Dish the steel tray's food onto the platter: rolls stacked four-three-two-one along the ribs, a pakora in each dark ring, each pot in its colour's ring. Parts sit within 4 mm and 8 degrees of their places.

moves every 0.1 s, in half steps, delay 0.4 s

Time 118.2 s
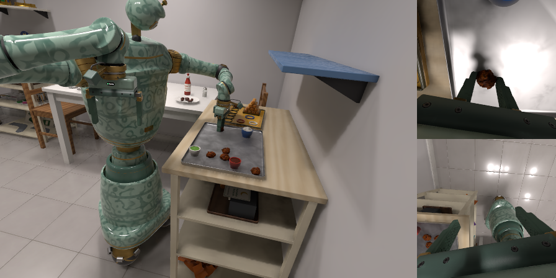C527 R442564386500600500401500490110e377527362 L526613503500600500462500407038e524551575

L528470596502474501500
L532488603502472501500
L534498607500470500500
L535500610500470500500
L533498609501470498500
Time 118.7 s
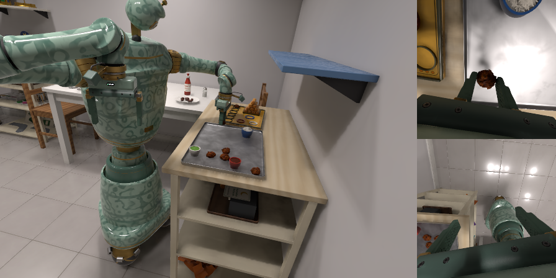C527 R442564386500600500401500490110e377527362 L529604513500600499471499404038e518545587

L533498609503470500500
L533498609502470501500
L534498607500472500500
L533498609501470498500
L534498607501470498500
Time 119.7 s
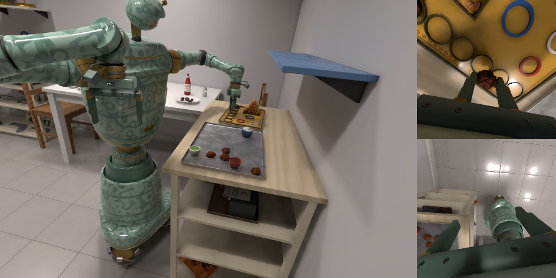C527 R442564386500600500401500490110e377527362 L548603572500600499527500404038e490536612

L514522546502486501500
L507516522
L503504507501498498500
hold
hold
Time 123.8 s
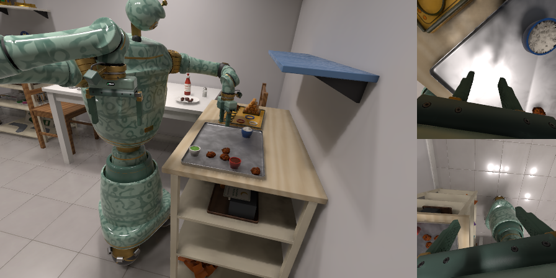C527 R442564386500600499401500490110e377527362 L528603493500600500547500412048e529549565

L472500394
L472500394
L472500394498500499500
L472502394
L474504401
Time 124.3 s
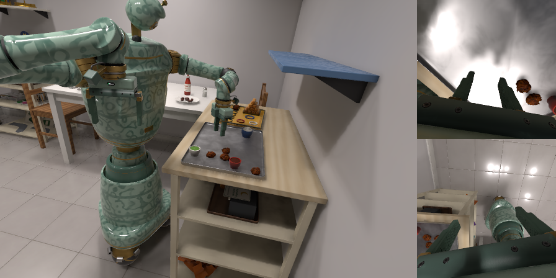C527 R442564386500600499401500490110e377527362 L521604465499600501547501412048e531552536

L481510423
L487512449
L494510477
L499502492
hold
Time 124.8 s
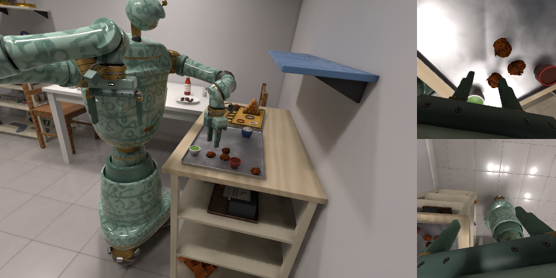C527 R442564386500600499401500490110e377527362 L514605440499600501547501412048e525552511

L502498501
hold
hold
hold
L500500503
hold
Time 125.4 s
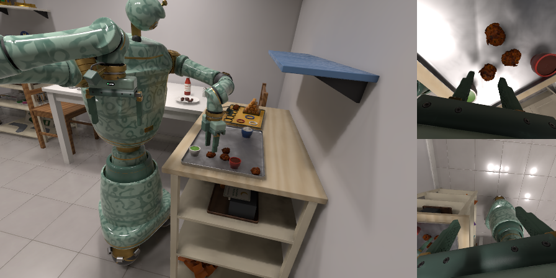C527 R442564386500600500401500490110e377527362 L513606436500600500547500412048e523553508

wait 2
L498508499
L500520497
L500530497
L500530500500500500497
L499522502
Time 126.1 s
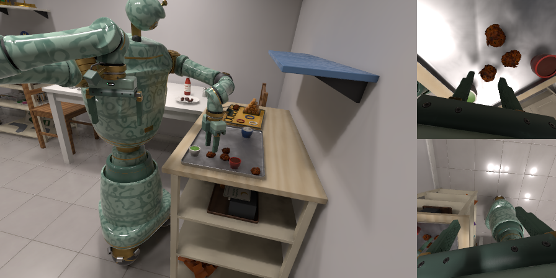C527 R442564386500600500401500490110e377527362 L514606437500600500547500412048e523553508

L500508500500500500497
hold
L499500502500500500497
hold
L499500502500500500497
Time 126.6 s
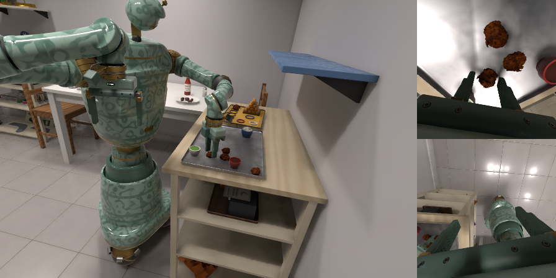C527 R442564386500600500401500490110e377527362 L514613436500600500547500412042e522556508

hold
L498498499500500500497
hold
hold
hold
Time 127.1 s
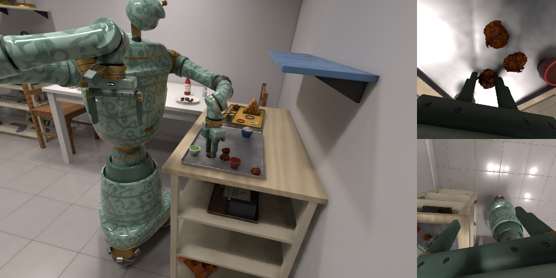C527 R442564386500600500401500490110e377527362 L514613436499600500547500412036e522557508

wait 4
L498480503
L500458510501504498500
L508440530498510499500
L514436556500518500500
L523452582500524500500
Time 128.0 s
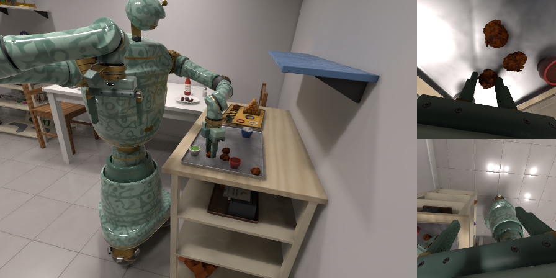C527 R442564386500600500401500490110e377527362 L513612436499600500547500412035e523556508

L526478599502530501500
L529496608502534501500
L528502610502534501500
L526504609502534501500
L526504609502534501500
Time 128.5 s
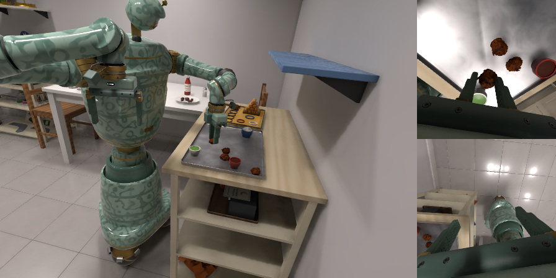C527 R442564386500600500401500490110e377527362 L518600452500600500531500405035e530547523

L528504610500534500500
L528504610500534500500
L529504611502534501500
L527504607502532501500
L527502607502532501500
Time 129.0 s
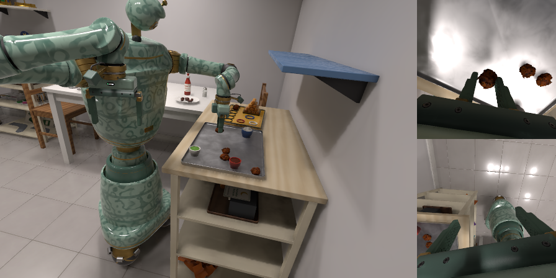C527 R442564386500600500401500490110e377527362 L524600477500600500504500400035e532545551

L526504609502534501500
L527504607500534500500
L527504607500534500500
L527502607500532500500
L527502607502532501500
